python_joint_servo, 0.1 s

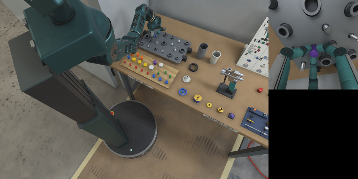R joints -45 37 60 -36 -79 -115, 500 323 36, 1 0 -100, -95 33 -1, 14, tips 0 -13 152, 14 8 152, -14 8 151. Torso joints 681. Base. Camera 44 -425 981, 11 43 -90, 86 -49 -13
arm.servo_j([-0.777, 0.638, 1.052, -0.631, -1.371, -2.004])
arm.gripper.move(0.014)
arm.move_thumb(0.000, -0.013, 0.152)
arm.move_index(0.014, 0.008, 0.152)
arm.move_middle(-0.014, 0.008, 0.151)
torso.move(0.681)
base.move(0.000, 0.000, 0.000)

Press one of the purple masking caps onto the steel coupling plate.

arm.servo_j([-0.777, 0.631, 1.095, -0.625, -1.405, -2.029])
arm.gripper.move(0.000)
arm.move_thumb(0.000, 0.000, 0.145)
arm.move_index(-0.004, -0.002, 0.142)
arm.move_middle(0.003, -0.002, 0.142)
